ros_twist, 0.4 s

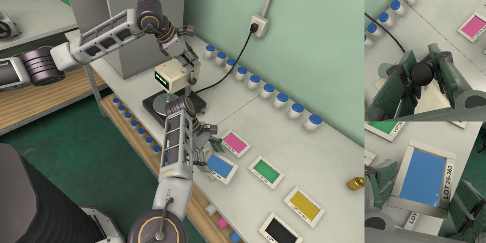R 705 -241 93, 18 -65 -74, -97 -25 -1, 89. L 814 28 310, 57 -22 -79, -46 -89 -8, 23. Camera 360 -425 778, 42 44 -79, 77 -64 5

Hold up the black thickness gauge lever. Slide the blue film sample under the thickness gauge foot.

right_twist: {linear: {x: -0.044, y: 0.188, z: 0.056}, angular: {x: -0.01, y: -0.01, z: 0.72}}
right_gripper: {position: 0.079}
left_twist: {linear: {x: 0.000, y: 0.001, z: 0.000}, angular: {x: 0.00, y: 0.00, z: 0.00}}
left_gripper: {position: 0.013}
